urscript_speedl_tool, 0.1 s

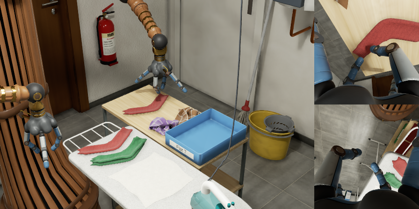R -516 1150 1547, 0 100 0, 96 0 26, 46, tips 0 -33 179, 146 0 158, 0 33 179, -146 0 157. L -6 1182 2129, 0 100 0, -41 0 -91, 34, tips 0 27 179, 146 0 158, 0 -27 179, -146 0 158. Base. Camera 2124, -1 52 86, 100 2 0

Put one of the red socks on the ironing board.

speedl(in_tool([0.000, 0.000, 0.000, 0.00, 0.00, 0.00]), a=5) # right
rq_move(196) # right
set_thumb([0.000, 0.000, 0.000]) # right
set_index([0.000, 0.000, 0.000]) # right
set_middle([0.000, 0.000, 0.000]) # right
set_ring([0.000, 0.000, 0.000]) # right
speedl(in_tool([-0.020, -0.090, 0.127, 0.00, 0.00, 0.00]), a=5) # left
rq_move(210) # left
set_thumb([0.000, 0.000, 0.000]) # left
set_index([0.000, 0.000, 0.000]) # left
set_middle([0.000, 0.000, 0.000]) # left
set_ring([0.000, 0.000, 0.000]) # left
set_base([0.000, 0.000, 0.00])
